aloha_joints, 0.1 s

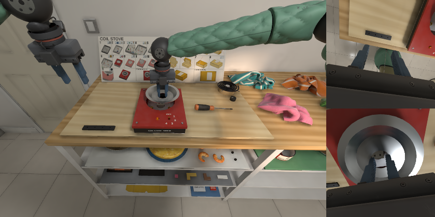R joints 112 27 -109 111 105 -75 73, 677 16 107, 0 -1 -100, 10 -100 1, 24. L joints 137 68 -112 134 110 -90 64, 529 301 264, 14 0 -99, 0 -100 0, 52. Torso joints 589. Base. Camera 146 5 476, 75 1 -66, 2 -100 0
[2.395, 1.181, -1.962, 2.342, 1.915, -1.578, 1.112, 0.47, 1.962, 0.466, -1.907, 1.933, 1.840, -1.317, 1.277, 0.22, 0.589, 0.000, 0.000, 0.000]

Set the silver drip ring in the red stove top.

[2.395, 1.179, -1.962, 2.342, 1.915, -1.578, 1.113, 0.47, 1.953, 0.454, -1.906, 1.938, 1.834, -1.307, 1.301, 0.24, 0.589, 0.000, 0.000, 0.000]
